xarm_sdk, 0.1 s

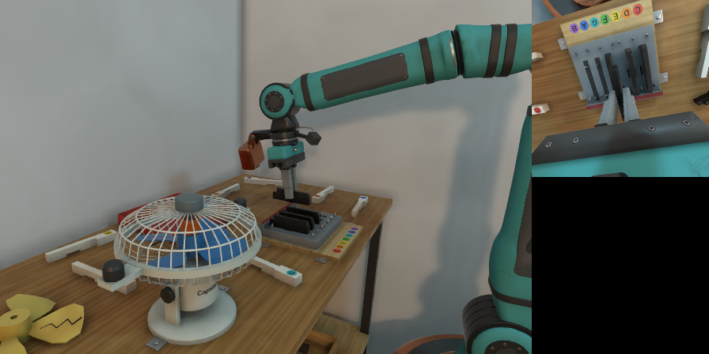R 552 -24 100, -16 3 -99, 18 98 1, 11. Camera 344 803 373, 30 -91 -27, -95 -32 2
arm.set_servo_cartesian([552.5, -23.6, 99.6, 179.7, -9.5, 169.8])
arm.set_gripper_position(86)

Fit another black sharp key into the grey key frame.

arm.set_servo_cartesian([525.5, -53.0, 89.6, 180.2, -9.7, 169.8])
arm.set_gripper_position(1)
